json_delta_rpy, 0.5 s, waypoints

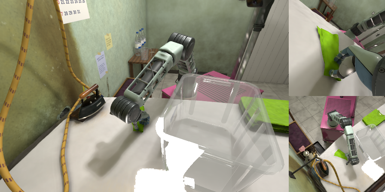R 845 189 814, -1 -1 -100, -84 -54 1, 29, tips 12 18 104, 17 60 105, 4 59 105, -11 58 103, -23 61 92. Camera 1065 638 1327, -41 -72 -57, -86 52 -3

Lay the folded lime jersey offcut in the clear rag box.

{"arm": {"position": {"x": -3.7, "y": -2.5, "z": -2.1}, "grip": 0.19, "thumb": {"thumb_x": -0.2, "thumb_y": 7.4, "thumb_z": 0.1}, "index": {"index_x": 0.0, "index_y": -7.0, "index_z": 0.0}, "middle": {"middle_x": 0.0, "middle_y": -8.5, "middle_z": 0.0}, "ring": {"ring_x": 0.1, "ring_y": -11.1, "ring_z": -0.9}, "little": {"little_x": -0.1, "little_y": -9.1, "little_z": 0.0}}}
